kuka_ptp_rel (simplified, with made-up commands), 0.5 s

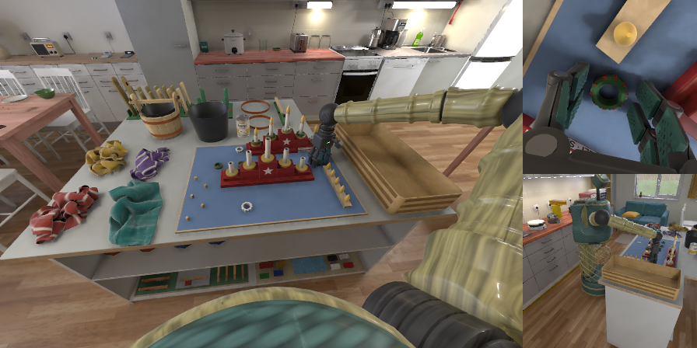R joints 135 64 29 102 -75 -68 18, 689 -524 31, 0 0 -100, -13 99 0, 58. Torso joints 558. Base. Head -20 43. Camera 128 -30 591, 69 -25 -68, -34 -94 0

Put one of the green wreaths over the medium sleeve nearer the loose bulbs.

PTP_REL {A1 -0.15, A2 -0.11, A3 -0.01, A4 -0.08, A5 0.07, A6 0.14, A7 0.00}
GRIP(38.9)
